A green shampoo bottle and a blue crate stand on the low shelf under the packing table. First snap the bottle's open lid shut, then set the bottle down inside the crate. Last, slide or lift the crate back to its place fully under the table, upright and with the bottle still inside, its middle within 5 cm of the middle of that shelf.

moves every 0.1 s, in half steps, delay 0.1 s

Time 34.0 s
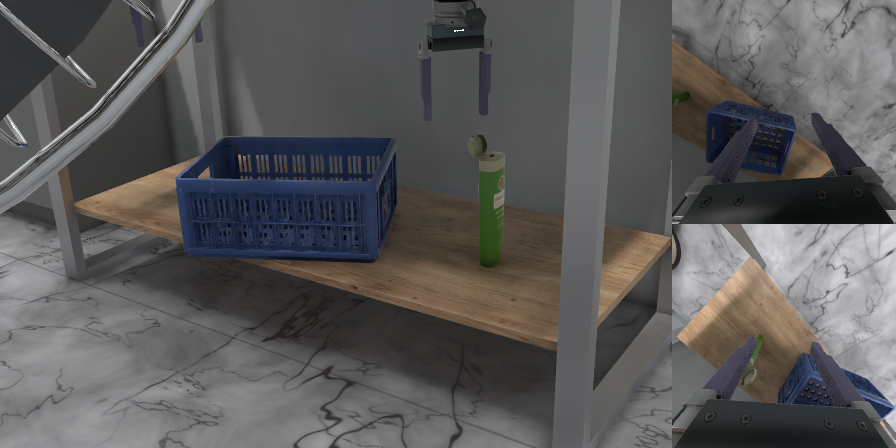C522 R539586579500600500401500486080e510520532 L426553593500600500401500486080e370497587

hold
R500504500 L500504500
R500514500e500514500 L500514500e500514500
R500526500e500528500 L500526500e500528500
R500538500e500540500 L500538500e500540500
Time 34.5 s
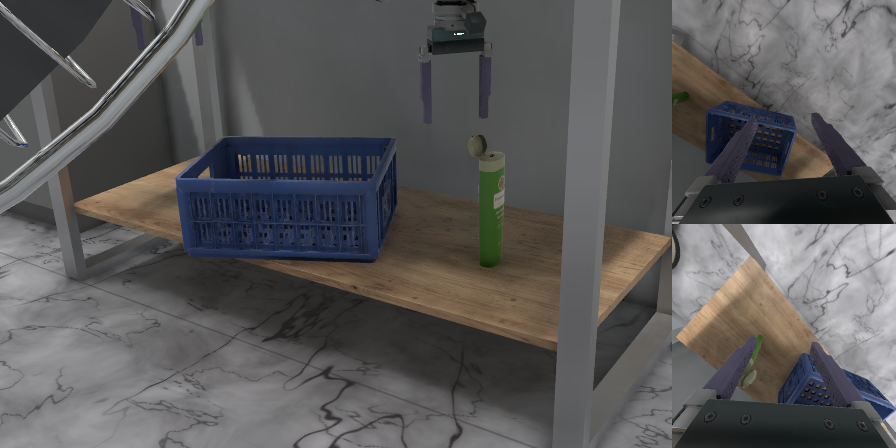C522 R539589579500600500401500486080e510523532 L426556594500600500401500486080e370500587

R500548500e500544500 L500548500e500544500
R500556500e498548502 L500556500e500550498
R500550500e498546502 L500550500e500548498
R500544500e500544500 L500544500e500544500
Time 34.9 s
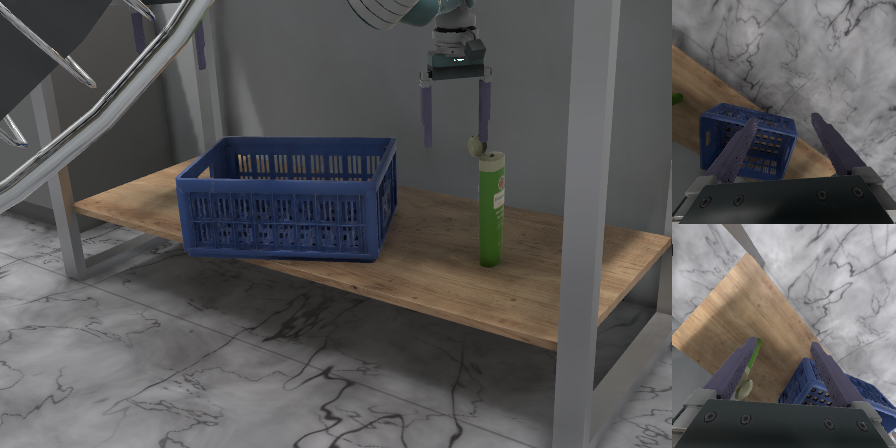C522 R539600579500600500401500486080e509532532 L426567594500600500401500486080e370510587

R500544500e500542500 L500544500e500542500
R500542500e500542500 L500542500e500542500
R500540500e500542500 L500540500e500542500
R500540500e500542498 L500540500e500542500
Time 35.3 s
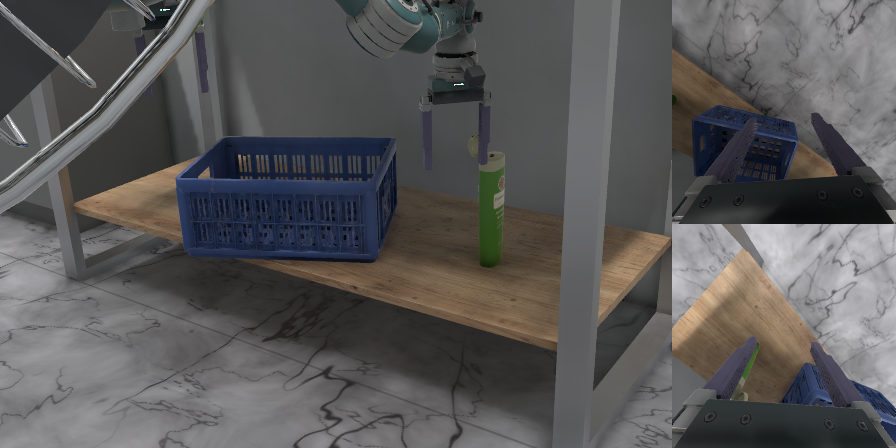C522 R539608579500600500401500486080e509541532 L426576594500600500401500486080e370518587

R500542500e500542500 L500542500e500542500
R500542500e500542500 L500542500e500542500
R500542500e500542500 L500542500e500542500
R500540500e500542500 L500542500e500542500
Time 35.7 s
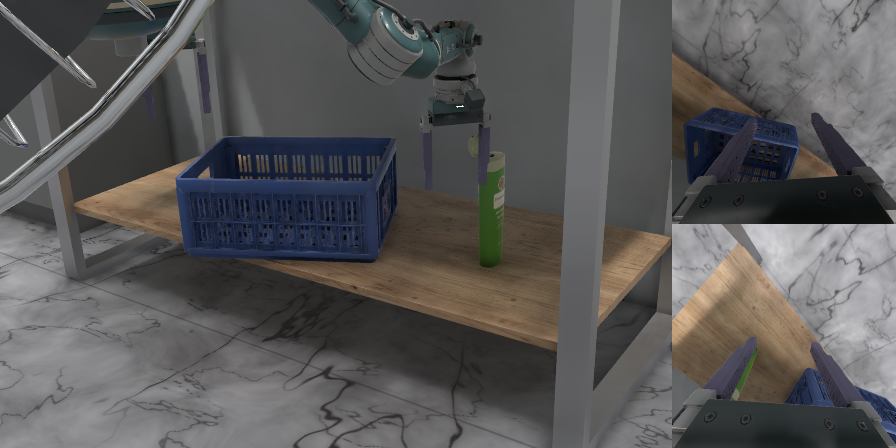C522 R539617579500600500401500486080e509550532 L426585594500600500401500486080e370527587

R500536500e502540498 L500536500e500538502
R500528500e503538495 L500526500e500534502
R500514500e502522498 L500514500
hold
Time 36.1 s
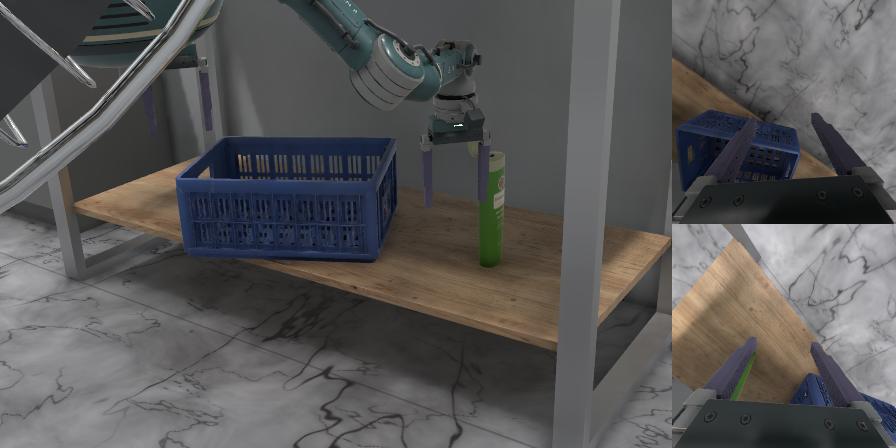C522 R538623579500600500401500486080e510557532 L426590593500600500401500486080e370534587

hold
hold
hold
R501492508506506499460
R503480518512512498460
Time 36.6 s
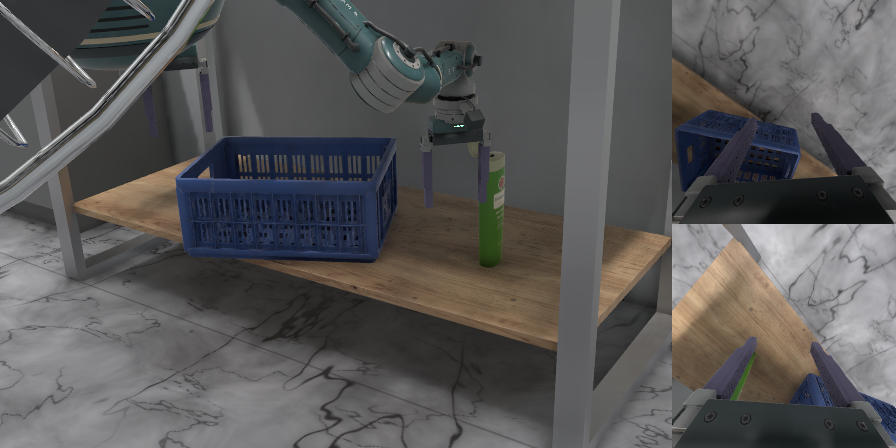C522 R538623579500600500401500486080e510557532 L426590594500600500401500486080e370534587

R504470526516518496460
R503462532520522495500
R503458536523526495460
R505456538524528497460
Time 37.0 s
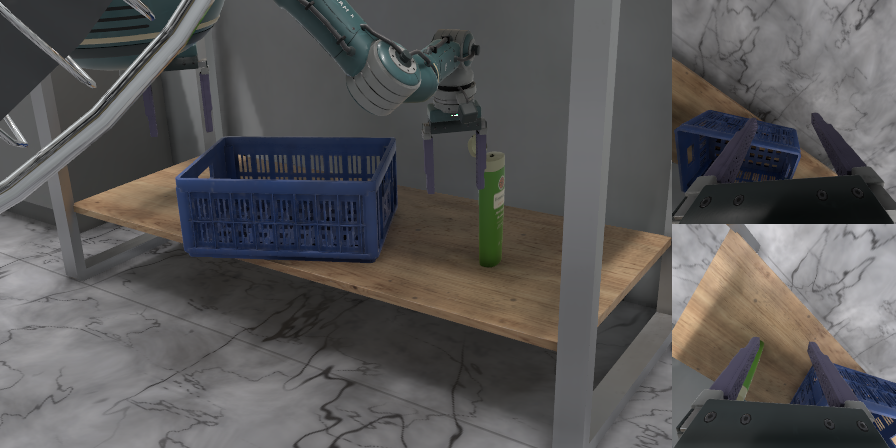C522 R539616585504599513400504500062e507559530 L426591594500600500401500486080e370534587

R506454540524528497460
R506454540523526495460
R506454540525526494460
R505454538525528494500
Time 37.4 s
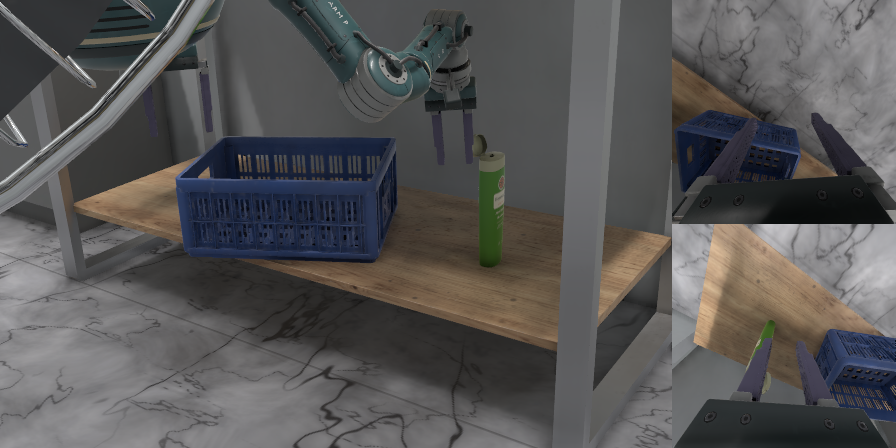C522 R540606593512595528402506521026e504561530 L426591594500600500401500486080e370534587

R505452538525528494500
R505452538524526497500
R507454535524526497500
R507458533521524495500
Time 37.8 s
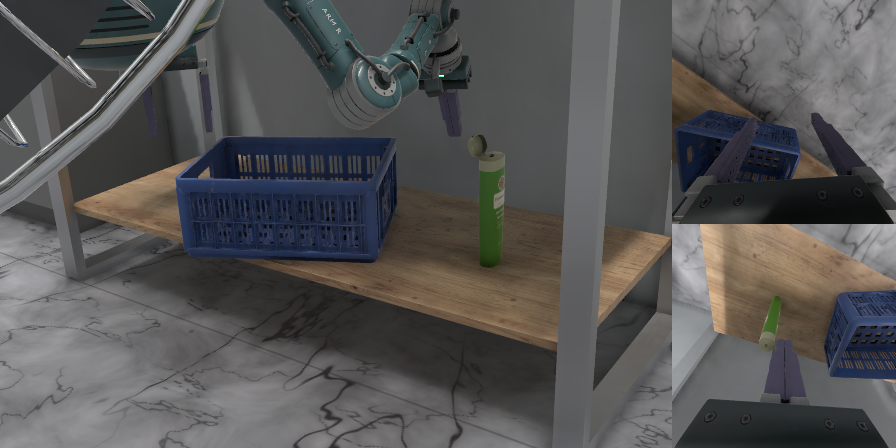C522 R542596601522588542409503541000e501564533 L426591593500600500401500486080e370534587

R506468525518518495500
R503476518514514498500
R501486510508508499500
R501494506
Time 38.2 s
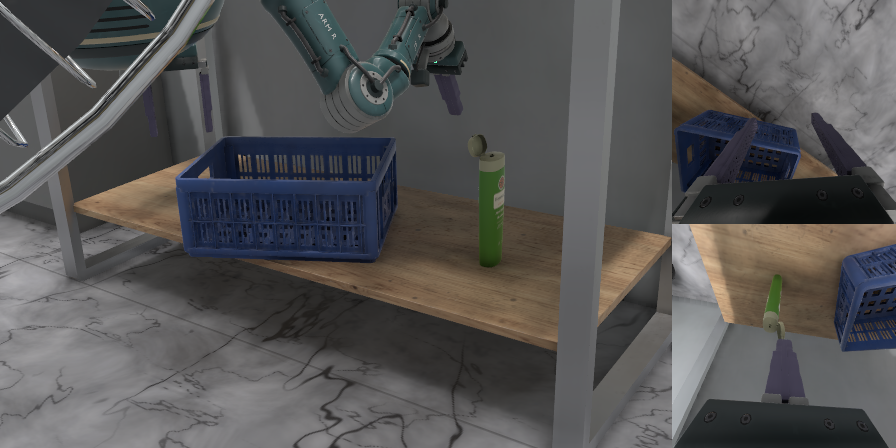C522 R542589606530582548415500553000e499565535 L426591594500600500401500486080e370534587

hold
hold
hold
R502514514
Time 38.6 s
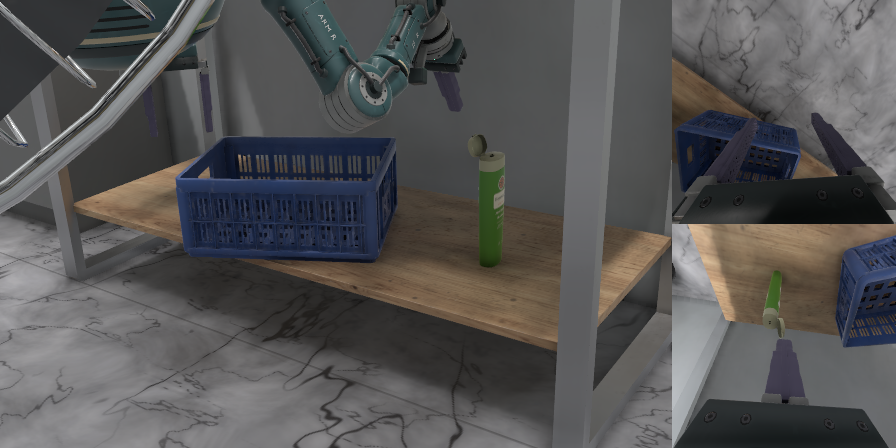C522 R542589606530582549415500553000e499565535 L426591594500600500401500486080e370534587

R505530532
R505544548
R506552556
R506556558
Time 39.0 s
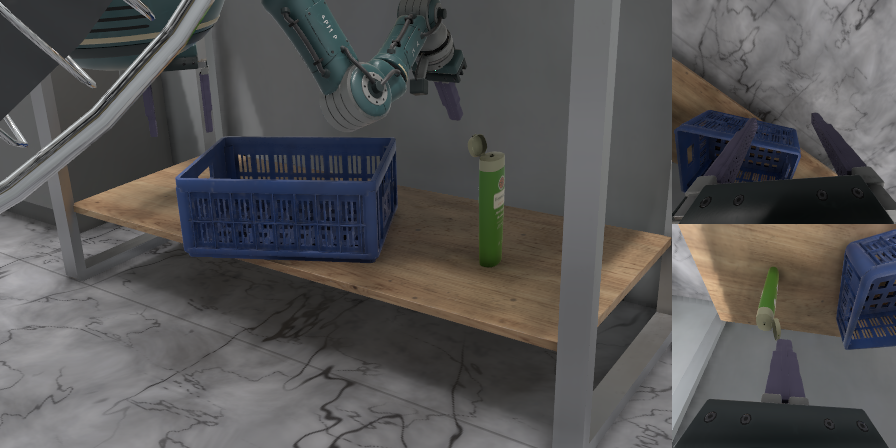C522 R544598615530582548415500553000e499566541 L426591594500600500401500486080e370534587

R510556553
R512552545
R517546534
R518540524
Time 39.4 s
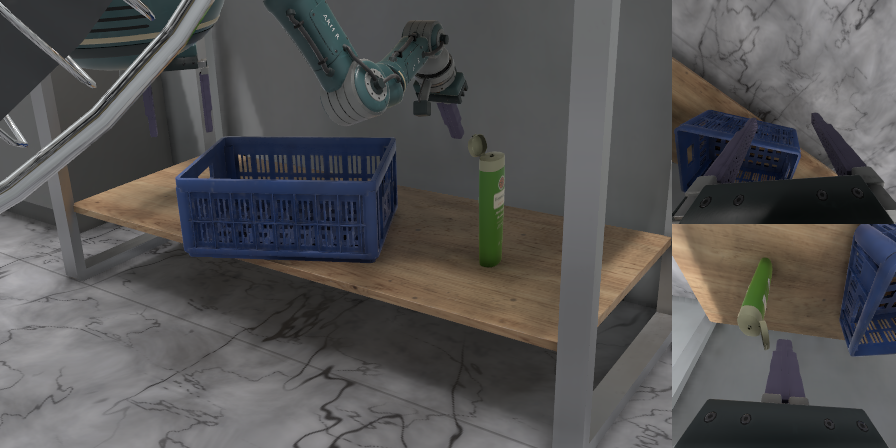C522 R546609625530582548415500553000e499566549 L426591594500600500401500486080e370534587

R516532516
R517510506
R520490495
R520480487
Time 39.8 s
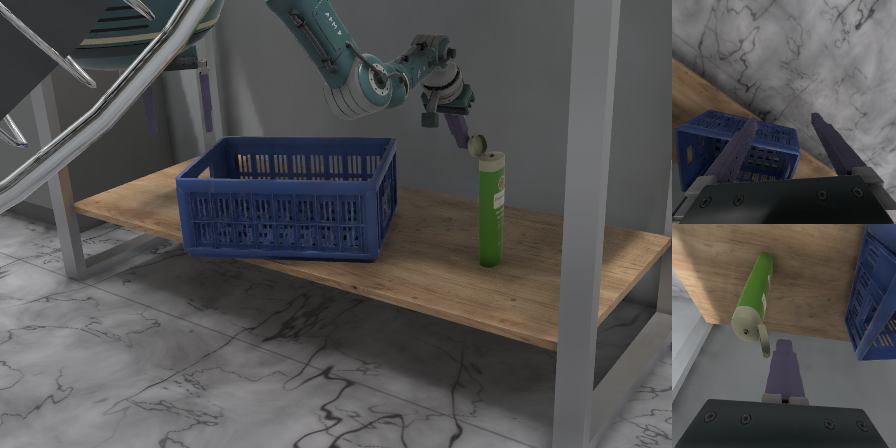C522 R550611626530582549415500553000e501565551 L426591594500600500401500486080e370534587

R522478485
R524480484
R526486484
R528498484
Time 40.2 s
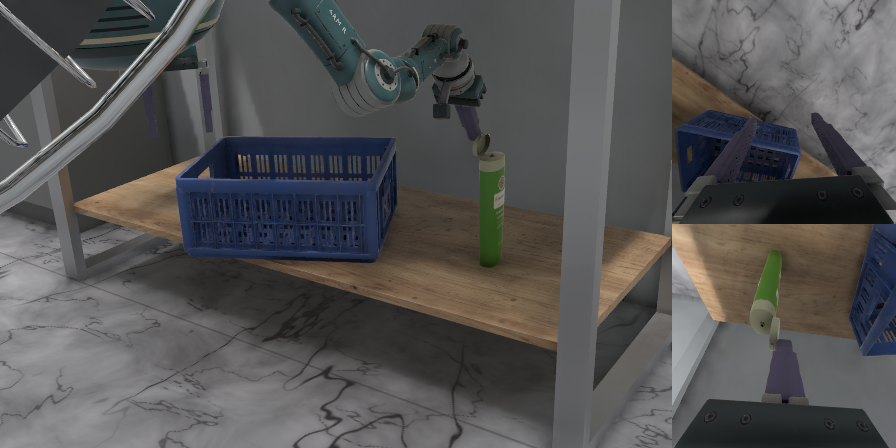C522 R555607623530582549415500553000e504563550 L426591594500600500401500486080e370534587

R526508484
R524512484
R520512487
R515514490
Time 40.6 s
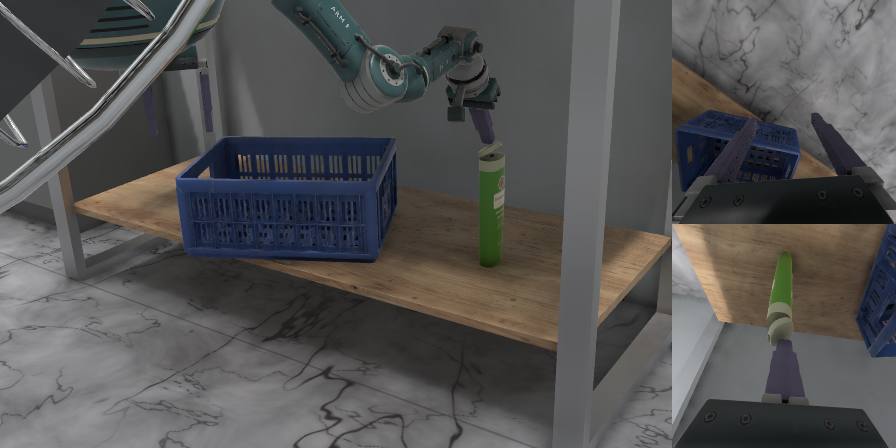C522 R560609620530582549415500553000e506562549 L426591593500600500401500486080e370534587

R509514493
R503514495
R500512498
R498508500
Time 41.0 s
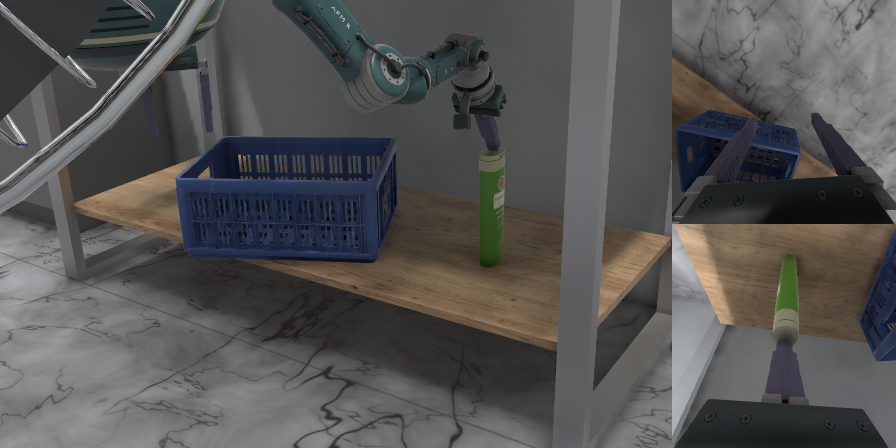C522 R561612619530582549415500553000e506562549 L426591594500600500401500486080e370534587

hold
R496496499
R496486499500500500540
R500474502500500500540
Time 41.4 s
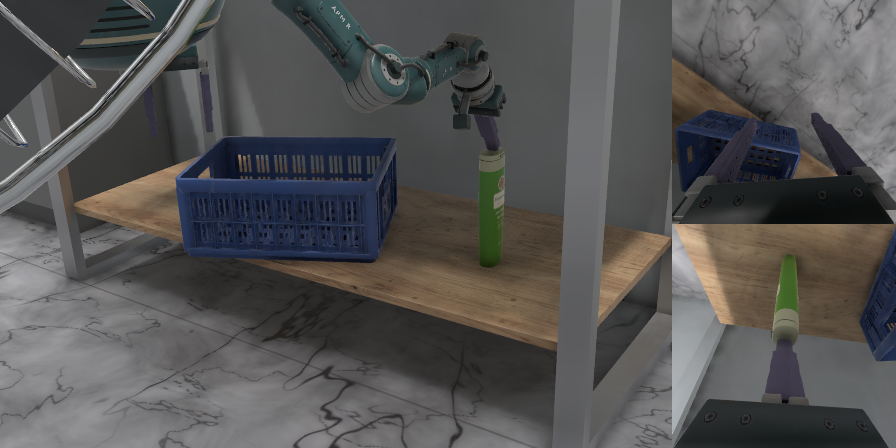C522 R561610619530582549415500553000e506562548 L426591593500600500401500486080e370534587

R502474502500500500540
R502480502500500500540
R500492500500500500540
R500498500500500500540
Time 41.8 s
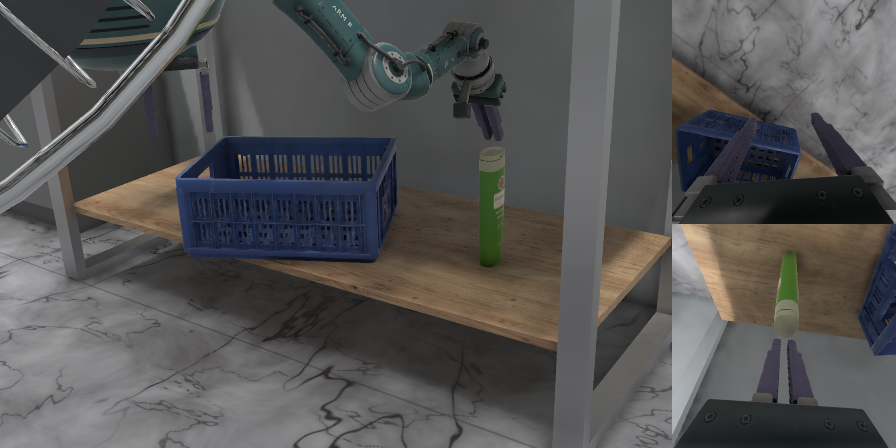C522 R561607619530582549415500553019e507561548 L426591594500600500401500486080e370534587

R500500500500500500540
R500500500500500500539
hold
hold
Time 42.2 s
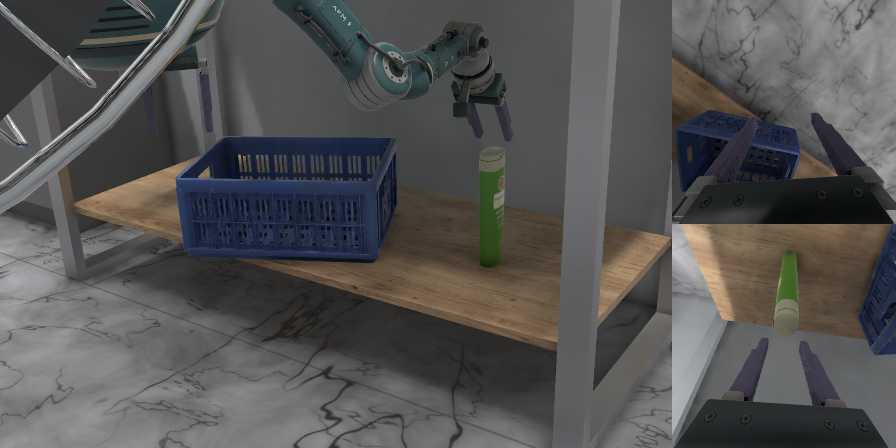C522 R561607619530582549415500553055e507561548 L426591594500600500401500486080e370534587

hold
hold
hold
R500518502
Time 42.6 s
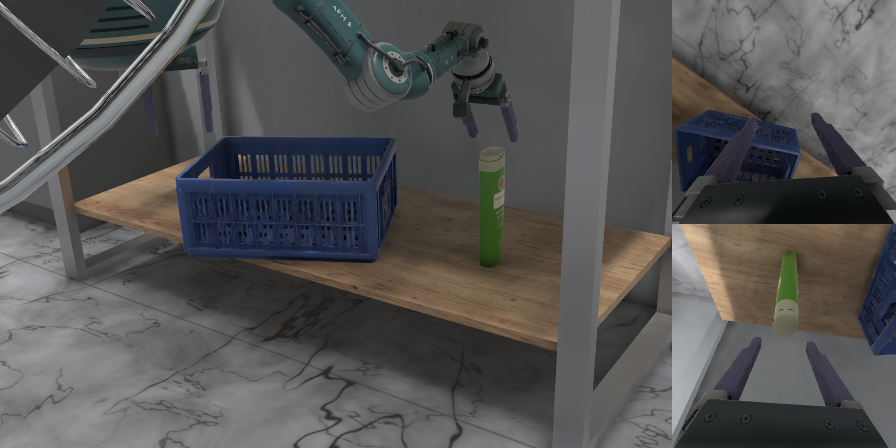C522 R561607619530582549415500553067e507561548 L426591594500600500401500486080e370534587

R501538504
R501556506
R503566506
R503568506
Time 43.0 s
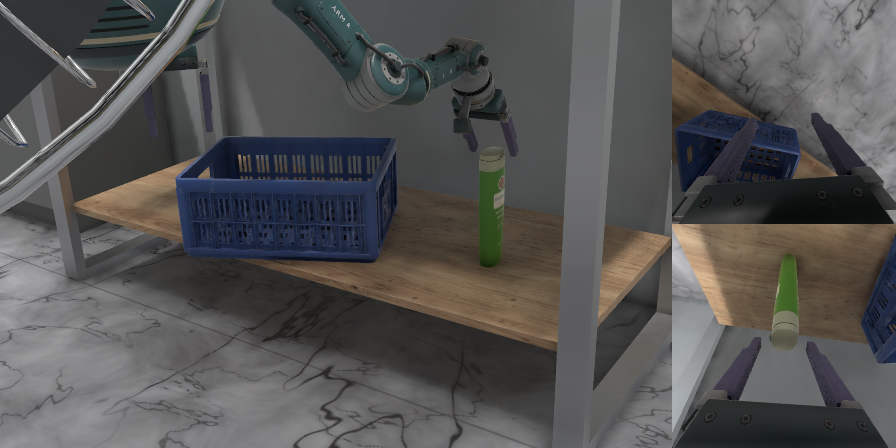C522 R562617620530582549415500553067e506562551 L426591594500600500401500486080e370534587

R503562504500500500460
R503548504500500500460
R502532502500502500460
R500516500
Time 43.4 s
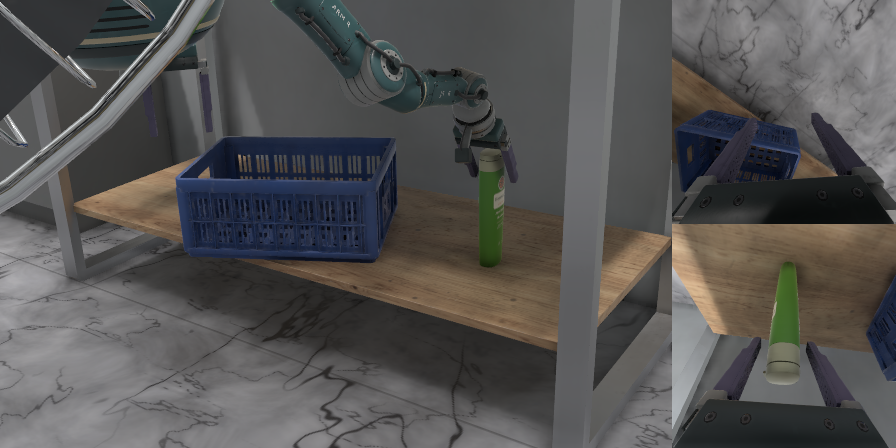C522 R562628621530582549415499553065e505561556 L426591594500600500401500486080e370534587

R500508500500500500460
R500502500500500500460
R500500500500500498460
R500500500500500500462
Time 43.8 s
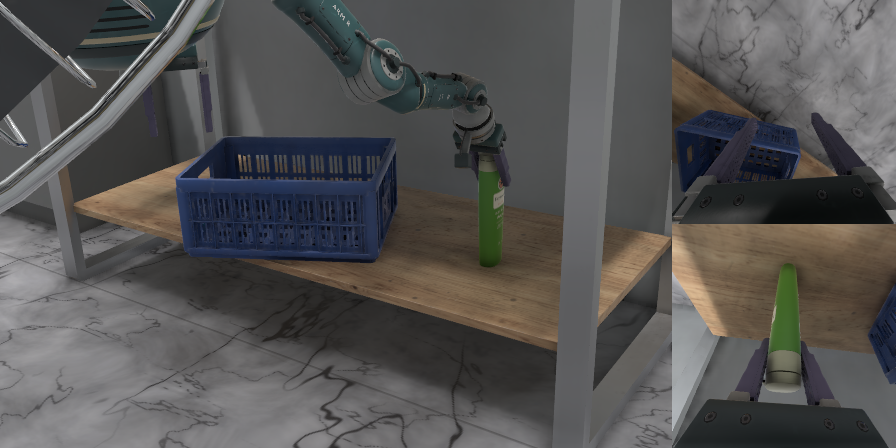C522 R562629621530582549415500553038e505561556 L426591594500600500401500486080e370534587

hold
R500500500500500500500
R500500500
hold
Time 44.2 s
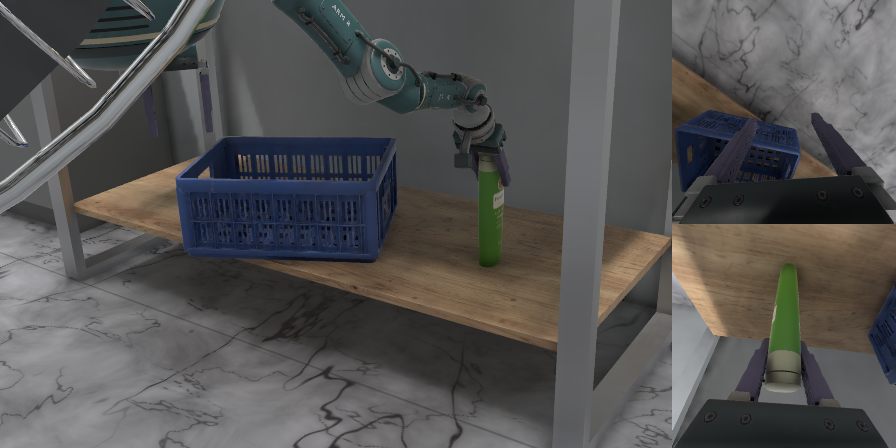C522 R562629621530582549415500553038e505561556 L426591594500600500401500486080e370534587

hold
R500480500
R498456500
R493436507500496500500
R482426515502494500500
